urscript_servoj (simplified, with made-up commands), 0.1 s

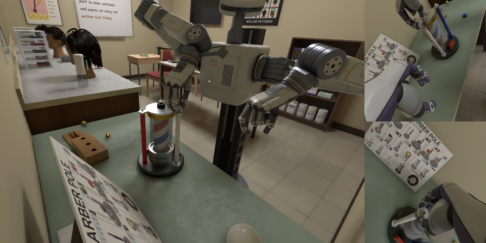R joints 125 7 -108 101 85 -72 94, 510 75 249, 0 0 -100, 100 2 0, 17, tips 15 30 124, 24 61 126, 6 62 125, -10 43 56, -22 41 51. L joints 110 87 -94 123 108 -67 -14, 423 301 225, -1 0 -100, -64 77 1, 41, tips 14 -19 125, 24 -74 125, 6 -74 125, -10 -41 66, -21 -39 60. Torso joints 575. Base. Camera 932 446 470, -69 -58 -44, -66 75 5
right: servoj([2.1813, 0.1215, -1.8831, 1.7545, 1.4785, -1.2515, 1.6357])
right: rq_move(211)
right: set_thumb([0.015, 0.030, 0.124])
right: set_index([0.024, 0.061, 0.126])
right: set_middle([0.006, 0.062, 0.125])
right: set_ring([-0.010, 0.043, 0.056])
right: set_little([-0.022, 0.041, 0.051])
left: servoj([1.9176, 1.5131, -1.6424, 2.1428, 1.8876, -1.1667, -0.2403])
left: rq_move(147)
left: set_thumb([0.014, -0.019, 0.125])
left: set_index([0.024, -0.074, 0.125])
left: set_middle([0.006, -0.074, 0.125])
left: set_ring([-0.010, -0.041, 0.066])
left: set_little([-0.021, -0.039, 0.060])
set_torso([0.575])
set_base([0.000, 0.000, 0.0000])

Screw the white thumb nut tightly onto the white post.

right: servoj([2.1760, -0.0351, -1.8870, 1.5944, 1.5955, -1.5391, 2.0190])
right: rq_move(250)
right: set_thumb([0.017, 0.045, 0.120])
right: set_index([0.022, 0.053, 0.123])
right: set_middle([0.006, 0.055, 0.122])
right: set_little([-0.021, 0.041, 0.051])
left: servoj([1.9173, 1.5090, -1.6427, 2.1413, 1.8867, -1.1662, -0.2377])
left: set_index([0.024, -0.075, 0.125])
left: set_ring([-0.010, -0.041, 0.065])
set_base([0.000, 0.000, -0.0001])
